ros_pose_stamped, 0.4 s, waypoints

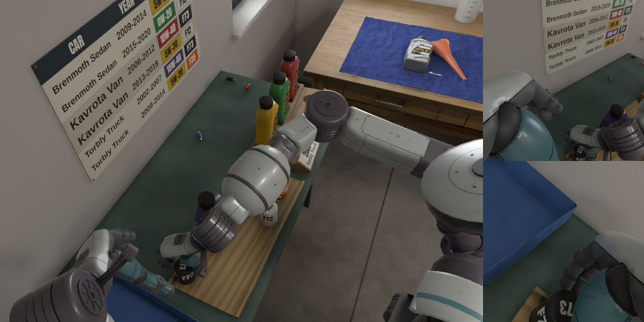R 735 327 73, 0 0 -100, 96 29 0, 65, tips 21 15 153, 30 101 155, 6 101 154. L 618 477 467, -19 -48 -86, -97 24 8, 119, tips 21 14 152, 30 -130 154, 6 -130 154. Camera 250 640 1132, 41 -52 -75, -82 -58 -4
right_pose: {position: {x: 0.7348, y: 0.3269, z: 0.0732}, orientation: {x: 0.594, y: 0.804, z: -0.002, w: 0.002}}
right_gripper: {position: 0.0655}
right_thumb: {thumb_x: 0.0214, thumb_y: 0.0147, thumb_z: 0.1531}
right_index: {index_x: 0.0296, index_y: 0.1005, index_z: 0.1546}
right_middle: {middle_x: 0.0061, middle_y: 0.1006, middle_z: 0.1543}
left_pose: {position: {x: 0.6182, y: 0.4767, z: 0.4670}, orientation: {x: 0.604, y: -0.751, z: 0.131, w: 0.233}}
left_gripper: {position: 0.1190}
left_thumb: {thumb_x: 0.0214, thumb_y: 0.0135, thumb_z: 0.1519}
left_index: {index_x: 0.0299, index_y: -0.1296, index_z: 0.1536}
left_middle: {middle_x: 0.0058, middle_y: -0.1301, middle_z: 0.1545}

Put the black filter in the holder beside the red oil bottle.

right_pose: {position: {x: 0.7338, y: 0.3266, z: 0.0646}, orientation: {x: 0.599, y: 0.801, z: -0.002, w: 0.002}}
right_gripper: {position: 0.0521}
right_thumb: {thumb_x: 0.0215, thumb_y: 0.0210, thumb_z: 0.1531}
right_index: {index_x: 0.0296, index_y: 0.0925, index_z: 0.1546}
right_middle: {middle_x: 0.0062, middle_y: 0.0925, middle_z: 0.1543}
left_pose: {position: {x: 0.6175, y: 0.4765, z: 0.4675}, orientation: {x: 0.605, y: -0.751, z: 0.130, w: 0.232}}
